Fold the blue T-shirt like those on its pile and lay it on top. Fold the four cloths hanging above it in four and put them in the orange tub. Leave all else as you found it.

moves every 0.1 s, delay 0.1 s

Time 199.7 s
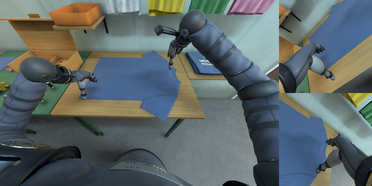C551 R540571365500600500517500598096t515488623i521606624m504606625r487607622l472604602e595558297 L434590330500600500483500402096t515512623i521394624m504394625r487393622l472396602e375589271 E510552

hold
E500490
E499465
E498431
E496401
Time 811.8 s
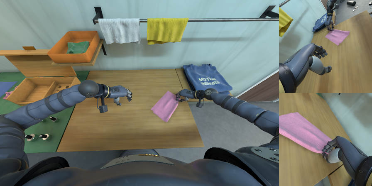C554 R577658346489599506424488563000t516543622i521558625m504559625r487555622l472557609e627579263 L476619320509599505413510452044t515483624i521424625m504424625r488423621l473421609e378584274 E497554

R501497491503505505500m500496499
R502497488505507506500
R502498486506509507500r500499500
R502499485505509506500i499492497
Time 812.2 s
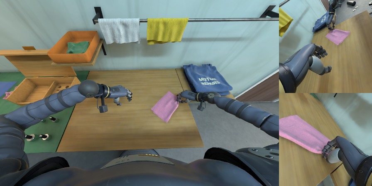C554 R578657342482598513431478569000t516543622i521558625m504558625r487554622l473556609e630577255 L476619320509600505413510452044t515483624i521424625m504424625r488423621l473421609e378584274 E497554

R502500483504510504500
R502500483504511503500
R503500482504511502500i500492497
R503500481503512502500
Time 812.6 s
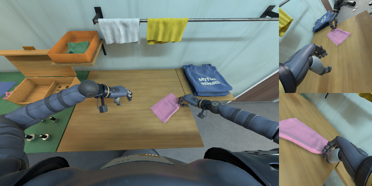C554 R578656336479595521442470576000t516543622i520558625m504558625r487554622l473556609e632575249 L476619320509600505413510452044t515483624i521424625m504424625r488423621l473421609e378584274 E497554

R505501481502512501500
R506502481501511501500
R507501481501511501500
R507501482501511501500
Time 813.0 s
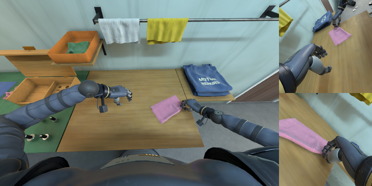C554 R580656328481594528457466584000t516543622i521558625m504558625r487554622l473556609e632575238 L476619320509599505413510452044t515483624i521424625m504424625r488423621l473421609e378584274 E497554

R508501483500510500500
R509500483500509500500
R511500484500509500500
R512501485500508500500e498496482
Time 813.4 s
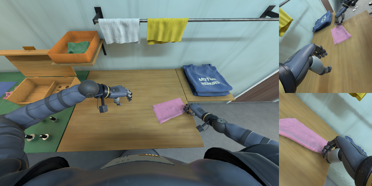C554 R584656321485594532470465589000t516543622i521558625m504558625r487554622l473556609e631575227 L476619320509600505413510452044t515483624i521424625m504424625r488423621l473421609e378584274 E497554

R511500488500507500500e498496485
R510500490500506500500
R509501492500504500500
R507500494500503500500
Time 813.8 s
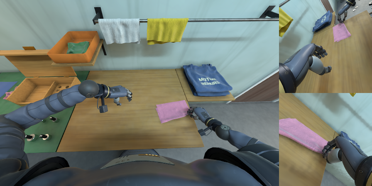C554 R589657315489594533480465592000t516543622i521558625m504558625r487554622l473556609e630574220 L476619320509600505413510452044t515483624i521424625m504424625r488423621l473421609e378584274 E497554

R504500497
hold
hold
hold
